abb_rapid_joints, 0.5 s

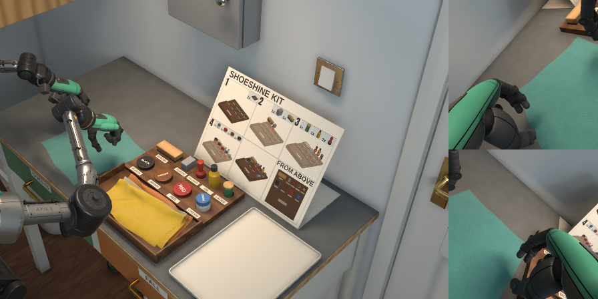R joints 66 11 -67 90 24 -87 63, 545 64 83, 1 1 -100, 100 5 1, 34, tips 15 22 124, 24 71 126, 6 71 125, -10 40 66, -21 39 59. L joints 70 66 -70 104 62 -54 28, 558 264 80, -1 0 -100, -97 24 1, 34, tips 15 -22 124, 24 -71 125, 7 -71 125, -10 -40 66, -21 -39 59. Torso joints 240. Base. Camera -87 -1133 1172, 52 56 -65, 74 -68 1
T_ROB_R: MoveAbsJ [65.6,11.0,-67.3,90.5,24.2,-87.0,63.0], vmax, fine, tool0;
T_ROB_R: g_MoveTo 33.8;
T_ROB_R: Set_thumb [15.1,22.4,124.3];
T_ROB_R: Set_index [23.9,71.2,125.6];
T_ROB_R: Set_middle [6.0,71.1,125.2];
T_ROB_R: Set_ring [-9.8,40.1,66.2];
T_ROB_R: Set_little [-20.8,39.4,59.5];
T_ROB_L: MoveAbsJ [69.9,65.6,-70.5,103.6,61.8,-53.6,28.3], vmax, fine, tool0;
T_ROB_L: g_MoveTo 33.6;
T_ROB_L: Set_thumb [14.7,-22.4,124.3];
T_ROB_L: Set_index [23.6,-71.1,125.5];
T_ROB_L: Set_middle [6.7,-71.0,125.1];
T_ROB_L: Set_ring [-10.0,-40.4,66.1];
T_ROB_L: Set_little [-21.1,-38.9,59.4];
Set_torso [240.2];
Set_base [0.0,0.0,0.0];

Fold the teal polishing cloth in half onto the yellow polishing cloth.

T_ROB_R: MoveAbsJ [63.7,11.0,-68.4,89.4,22.4,-84.7,63.6], vmax, fine, tool0;
T_ROB_R: g_MoveTo 33.5;
T_ROB_R: Set_thumb [15.3,22.8,124.3];
T_ROB_R: Set_index [23.8,71.2,125.6];
T_ROB_R: Set_middle [6.0,71.2,125.2];
T_ROB_R: Set_ring [-9.8,40.0,66.7];
T_ROB_R: Set_little [-20.5,39.4,59.5];
T_ROB_L: MoveAbsJ [68.1,64.6,-71.2,102.0,60.5,-51.6,27.8], vmax, fine, tool0;
T_ROB_L: Set_thumb [14.9,-22.8,124.2];
T_ROB_L: Set_index [23.6,-70.6,125.4];
T_ROB_L: Set_middle [6.7,-70.5,125.0];
T_ROB_L: Set_ring [-10.1,-40.5,65.4];
T_ROB_L: Set_little [-21.5,-38.8,59.3];
Set_base [0.0,-0.2,0.0];
